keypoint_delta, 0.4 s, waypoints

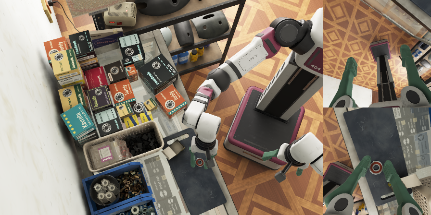R 143 1262 263, -6 92 -39, -99 0 15, 30. L 397 1136 236, 0 100 0, -91 0 42, 100. Camera 1336, 0 94 35, 100 0 0

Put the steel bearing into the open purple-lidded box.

R443501548493500502503500503 L500500501500500499500499499
